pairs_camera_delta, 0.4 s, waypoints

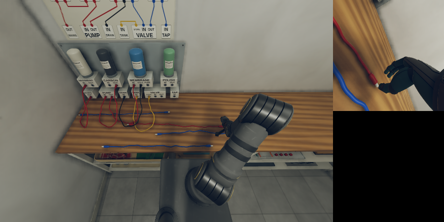R 403 91 781, 38 41 83, -1 -89 45, 26, tips 13 20 105, 20 59 105, 5 58 105. Base. Head 0 52. Camera 1538, 0 -61 -79

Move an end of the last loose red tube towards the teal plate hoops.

position x=-3 y=+2 z=+3 rotation rx=+0.2 ry=-0.1 rz=-0.4 grip=-1 thumb thumb_x=+0 thumb_y=+0 thumb_z=+0 index index_x=+0 index_y=+0 index_z=+0 middle middle_x=+0 middle_y=-1 middle_z=+0 | base forward=+0 left=+0 turn_left=+0.0 | head pan=-0.3 tilt=-0.1
